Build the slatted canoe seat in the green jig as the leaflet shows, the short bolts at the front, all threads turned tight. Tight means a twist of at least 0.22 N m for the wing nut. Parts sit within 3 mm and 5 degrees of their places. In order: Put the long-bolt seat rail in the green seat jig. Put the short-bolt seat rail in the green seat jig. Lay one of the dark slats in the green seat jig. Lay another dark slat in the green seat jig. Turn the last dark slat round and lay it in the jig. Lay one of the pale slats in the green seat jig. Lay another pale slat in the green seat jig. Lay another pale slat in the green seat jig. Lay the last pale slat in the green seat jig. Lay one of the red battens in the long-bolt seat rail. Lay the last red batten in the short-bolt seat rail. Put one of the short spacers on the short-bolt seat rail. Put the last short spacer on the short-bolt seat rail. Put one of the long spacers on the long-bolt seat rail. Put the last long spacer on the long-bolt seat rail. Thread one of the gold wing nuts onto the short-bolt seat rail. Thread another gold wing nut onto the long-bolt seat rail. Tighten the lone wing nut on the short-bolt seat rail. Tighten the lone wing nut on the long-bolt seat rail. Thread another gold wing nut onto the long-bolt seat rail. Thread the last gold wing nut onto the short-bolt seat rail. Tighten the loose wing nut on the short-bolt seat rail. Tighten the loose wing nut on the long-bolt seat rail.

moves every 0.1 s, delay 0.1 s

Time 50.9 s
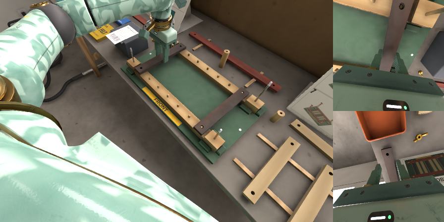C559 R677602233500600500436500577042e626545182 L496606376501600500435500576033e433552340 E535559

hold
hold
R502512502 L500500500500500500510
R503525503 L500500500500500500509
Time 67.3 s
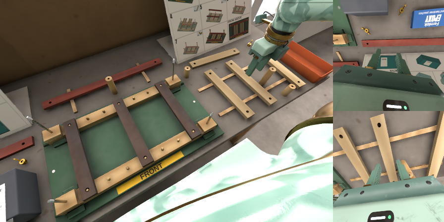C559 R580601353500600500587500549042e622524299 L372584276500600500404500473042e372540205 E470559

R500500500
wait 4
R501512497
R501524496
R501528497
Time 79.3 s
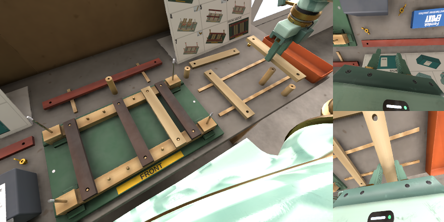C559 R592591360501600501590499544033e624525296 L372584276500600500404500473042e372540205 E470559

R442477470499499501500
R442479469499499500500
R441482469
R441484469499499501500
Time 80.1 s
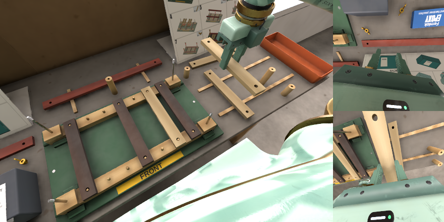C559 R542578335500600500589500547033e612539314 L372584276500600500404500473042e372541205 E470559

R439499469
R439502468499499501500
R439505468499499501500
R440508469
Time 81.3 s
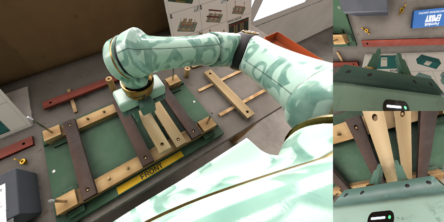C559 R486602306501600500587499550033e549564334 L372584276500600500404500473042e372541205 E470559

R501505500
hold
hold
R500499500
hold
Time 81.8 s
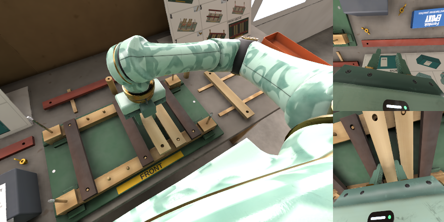C559 R486604306500600500587500549033e551567332 L372584276500600500404500473042e372541205 E470559

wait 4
R501499499
hold
hold
hold
R501500500
R501502499501500500500
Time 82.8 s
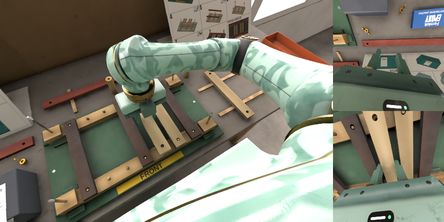C559 R486604306500600500587500550033e551567332 L372584276500600500404500473042e372541205 E470559

R500503499
R500504499
R500505499
R501506500
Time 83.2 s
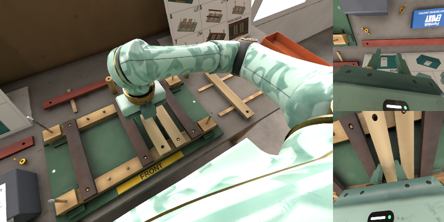C559 R486606306501600501587499550033e551568332 L372584276500600500404500473042e372541205 E470559

R500506500
R500505499
R501505499
hold
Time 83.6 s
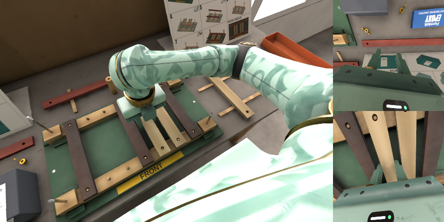C559 R486608306500600501587499550033e551570331 L372584276500600500404500473042e372541205 E470559

hold
R501501500500500500510 L494504497500510500500
R501500500500500500509 L487510493500521500500
L480516489500532499500
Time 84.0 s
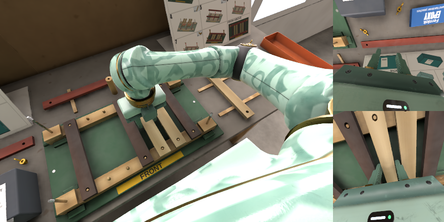C559 R486609306500600501587500550043e551571331 L370585275500600500402500482042e372541204 E470559

R500496499 L475520486500541499500
R500486499 L472522485500546500500
R502473501 L472522485501547500500
R512460506e506466515 L472522485501546500500
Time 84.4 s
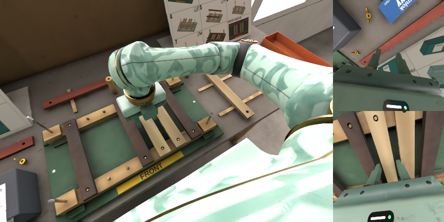C559 R486605306500600501587500550042e551569332 L360594269500600500409500540042e373546200 E470559

R525454511e520461514 L474521486500543500500
R540463517e541469508 L480516489500535500500
R551478523e558481499 L486510493500524500500
R558493526e568494489 L493504496500513501500
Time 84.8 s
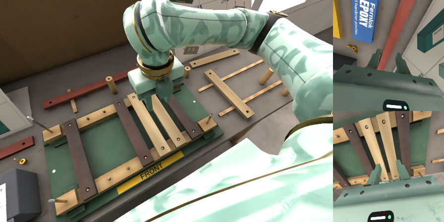C559 R498589311500600501587500549042e560554337 L350602264501600500444501583042e374551197 E470559

R559502527
R559509527
R559512527
R559516527
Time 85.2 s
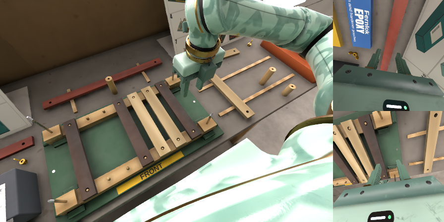C559 R522590322499600500587501549042e589553329 L348602263500600500450500587042e374552196 E470559

R558518526500501499500
R555519525
R551519524
R541515519
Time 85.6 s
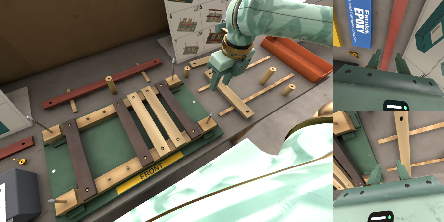C559 R546597334500600500588500548042e613545313 L348602263500600500450500587042e374552197 E470559

R529510513
R515505507
hold
hold
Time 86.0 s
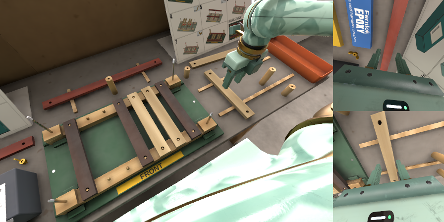C559 R556601339500600500587500549042e619533306 L348602263500600500450500587042e374552197 E470559

hold
hold
hold
R500500499
R499500499
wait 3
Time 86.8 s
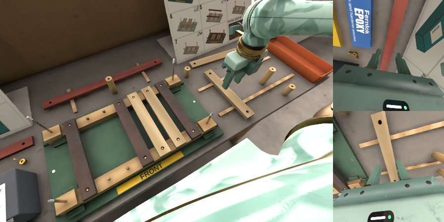C559 R556601338500600500587500549042e619533306 L348602264500600500450500587042e374552197 E470559

R501513499
R501526500500499500500
R501530500
R501525500
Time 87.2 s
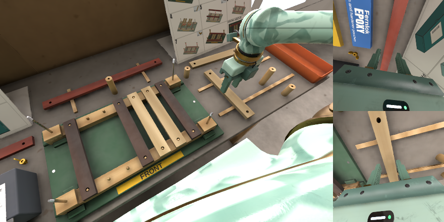C559 R556608338500600500587500549042e619535306 L348602264500600500450500587042e374552197 E470559

R501515500
hold
hold
hold
R500499499500500500460
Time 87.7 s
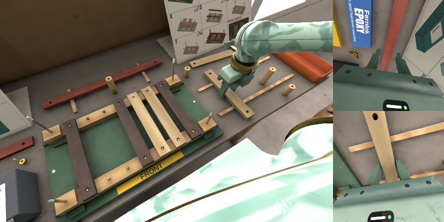C559 R556614338500600500587500549042e618538307 L348602263500600500450500587042e374552197 E470559

R500499499500500500460
R500500500500500500467
hold
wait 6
R500483500
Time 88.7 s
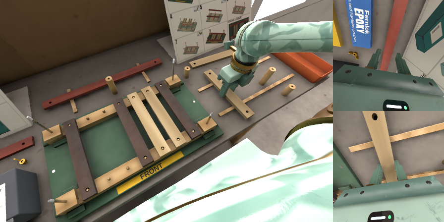C559 R556614339500600500587500549033e618538307 L348602264500600500450500587042e374552197 E470559

R499465499
R492449495 L500500499
R482442490
R468445483
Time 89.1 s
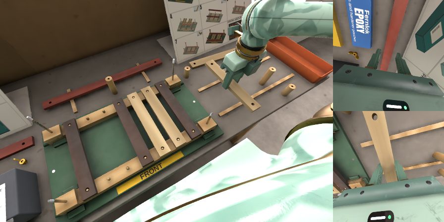C559 R554598337500600500587500549033e619534306 L348602263500600500450500587042e374552197 E470559

R456454478499500500500
R447465475
R440474472
R436483469500499500500e435495547
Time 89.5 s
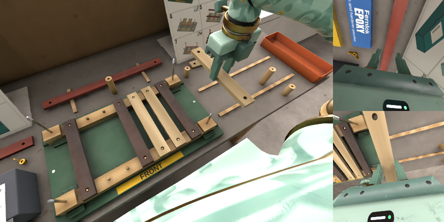C559 R535580328500600500587500549033e607547318 L348602263500600500450500587042e374552196 E470559

R436490468e433484540
R437497468
R437504468
R437511468
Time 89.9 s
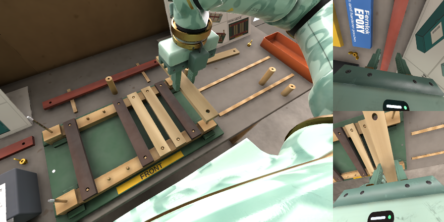C559 R509577315501600500587499550033e578543336 L348602263500600500450500587042e374552197 E470559

R437517468e425515504
R439522468e429522495
R440527469e434527487
R443532471e441531481
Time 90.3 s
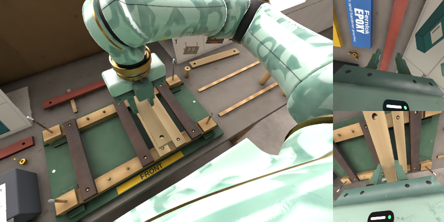C559 R483585303501600500587499550033e546547338 L348602264500600500450500587042e374552197 E470559

R448535474e451535476
R464535481e470534478
R481530489e488530484
R493521495
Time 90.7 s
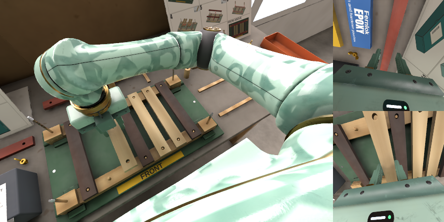C559 R465599294501600501587499550033e526560330 L348603264500600500450500587042e374552197 E470559

R498512498
R499505499
hold
hold
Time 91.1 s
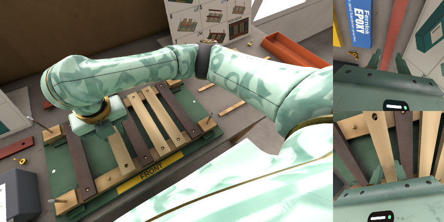C559 R464604293500600500587500550033e525565327 L348602263500600500450500587042e374552197 E470559

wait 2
R500501500
R500502499
R500504499501500500500
R500505499
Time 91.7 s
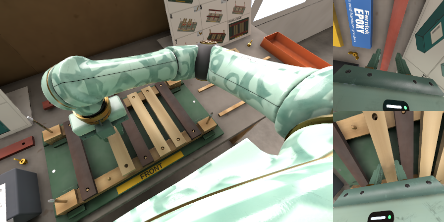C559 R464604293500600500587500550033e525566327 L348602263500600500450500587042e374552196 E470559

R500505500
R500505500
R500505500
R500505500
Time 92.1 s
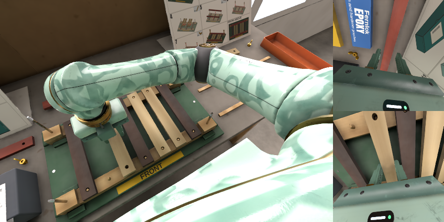C559 R464607293500600501587499550033e525568326 L348602263500600500450500587042e374552197 E470559

R500505500
hold
hold
R501501500500500500510
